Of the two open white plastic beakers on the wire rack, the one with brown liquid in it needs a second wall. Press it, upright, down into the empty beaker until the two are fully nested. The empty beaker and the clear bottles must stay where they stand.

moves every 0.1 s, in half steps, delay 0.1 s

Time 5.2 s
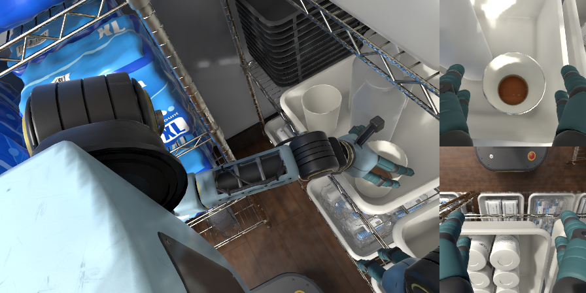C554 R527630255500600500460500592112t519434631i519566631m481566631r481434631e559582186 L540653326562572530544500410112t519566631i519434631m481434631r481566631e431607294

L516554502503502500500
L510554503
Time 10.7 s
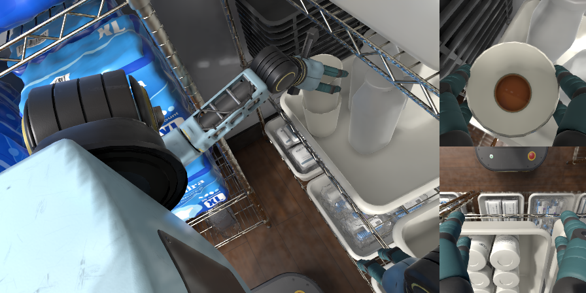C554 R528630255500600500460500592112t519434631i519566631m481566631r481434631e559581186 L520638378546572552575500434092t519553631i519446632m481449633r481551632e431603308

L498548499e506506492
L498544496e506506492
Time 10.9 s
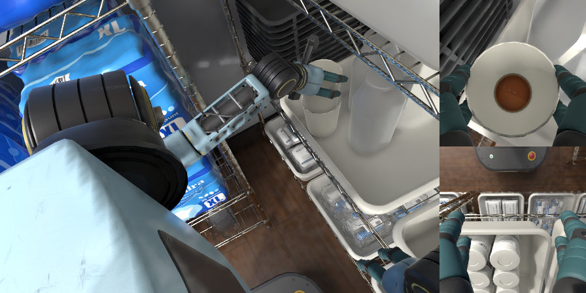C554 R528630255500600500460500592112t519434631i519566631m481566631r481434631e559581186 L520643379546572552575500434091t519553631i519446632m481449632r481551632e431604308

L498536496
L500528497
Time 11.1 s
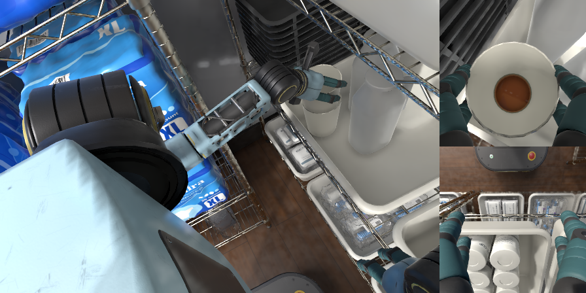C554 R528630255500600500460500592112t519434631i519566631m481566631r481434631e559582186 L520647378546572552575500434091t519553631i519446632m481449632r481551632e431604307

L500522497
L500520497
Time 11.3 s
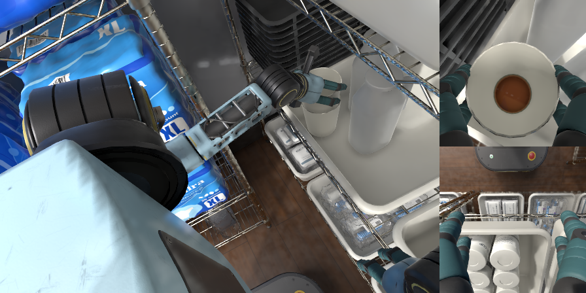C554 R528630255500600500460500592112t519434631i519566631m481566631r481434631e559582186 L520649378546572552575500434091t519553631i519446632m481449632r481551632e432605306

L498516499
L498512499
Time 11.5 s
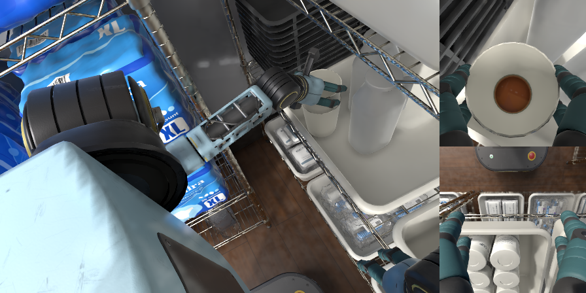C554 R527630255500600500460500592112t519434631i519566631m481566631r481434631e559582186 L520650378546572552575500434092t519553631i519445632m481449632r481551632e432605306

hold
hold
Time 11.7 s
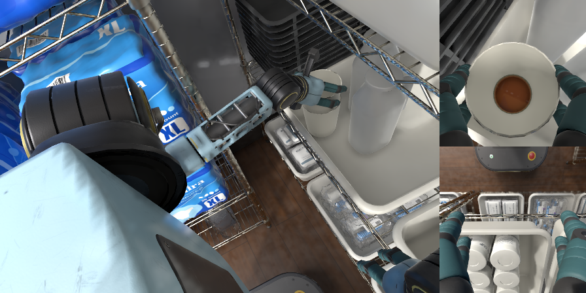C554 R527630255500600500460500592112t519434631i519566631m481566631r481434631e559582186 L520650378546572553575501434092t519553631i519445632m481449632r481551632e432605306

hold
Li500514502r500490501
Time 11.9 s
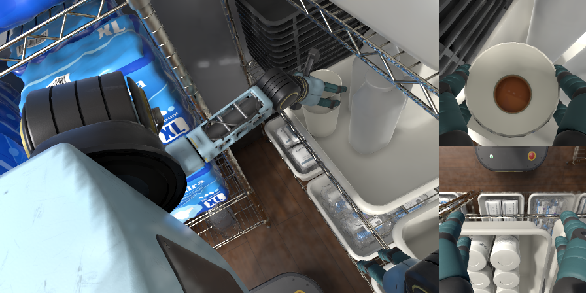C554 R528630255500600500460500592112t519434631i519566631m481566631r481434631e559582186 L520650378546572553575501434092t519553631i519445632m481448632r481551632e432605306

L498506499t500496501i500507501m500505501r500495501
L498504499t500499500i500501500m500501500r500499500
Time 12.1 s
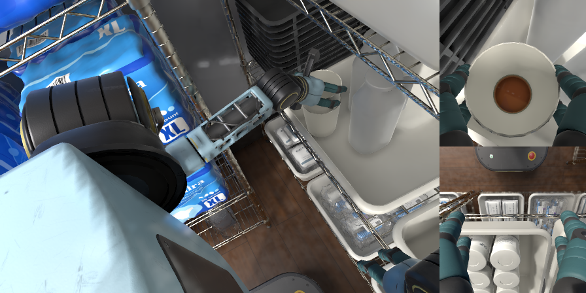C554 R528630255500600500460500592112t519434631i519566631m481566631r481434631e559582186 L520650378546572553575501434093t519553631i519445632m481448632r481551632e432605306

L498502499t500502500i500498500m500498500r500502500
L497500500t500504500i500496500m500496500r500504500
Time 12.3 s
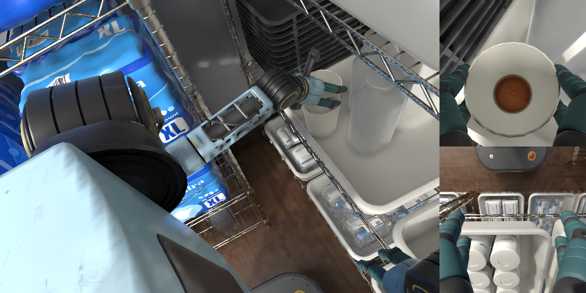C554 R528630255500600500460500592112t519434631i519566631m481566631r481434631e559582186 L520650378546572552575501434095t519554631i519443631m481447632r481552632e432605306

L497498500t500511500i500492500m500489500r500511500
L498496499t499512500i500491500m500488500r500512500
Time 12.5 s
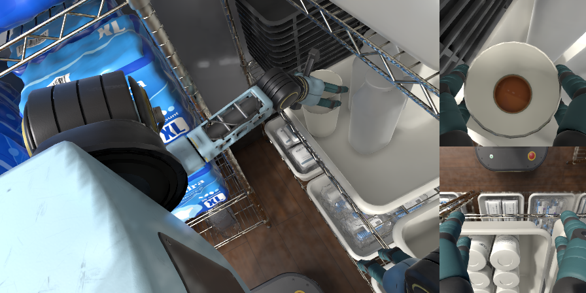C554 R528630255500600500460500592112t519434631i519566631m481566631r481434631e559582186 L520650378546572552575501434101t519558631i519440631m481445632r481555632e432605306

L500492497t499510499i500494500r500509499
L500486497t499502500i500498500
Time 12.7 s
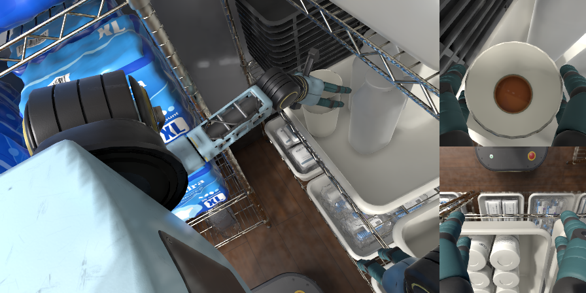C554 R528630255500600500460500592112t519434631i519566631m481566631r481434631e559582186 L520650379546572552575500434112t519567631i519434631m481436632r481564632e432605306

L498476496
L498458496i500501500
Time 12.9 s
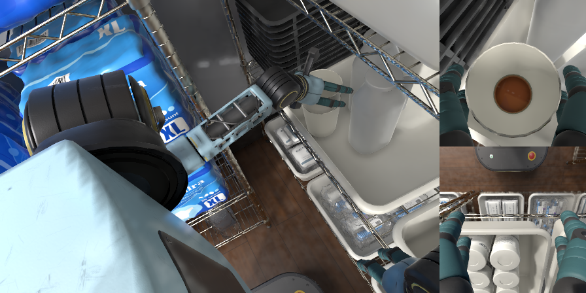C554 R528630255500600500460500592112t519434631i519566631m481566631r481434631e559582186 L520649378546572552575500434112t518568631i519433631m481434631r481566631e432605306

L490442490t500499500e482490506
L483426479e472488501
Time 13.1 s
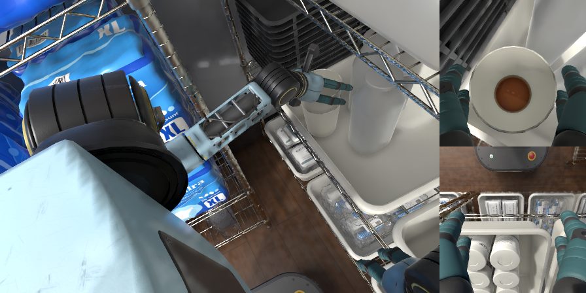C554 R528630255500600500460500592112t519434631i519566631m481566631r481434631e559582186 L520646378546572552575500434112t518567631i519434631m481434631r481566631e432605306

L467424461e457484487
L451434442e444482464
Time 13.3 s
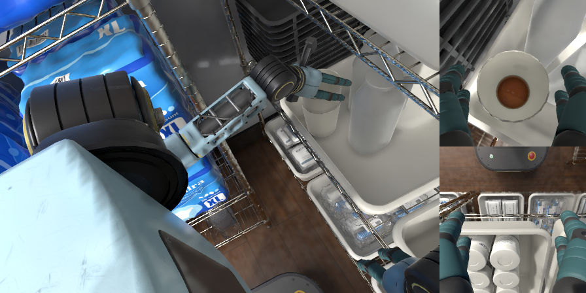C554 R528630255500600500460500592112t519434631i519566631m481566631r481434631e559582186 L518640376546572552575500434112t518566631i519434631m481434631r481566631e429604306

L437450428e433478446
L430464420e430474433
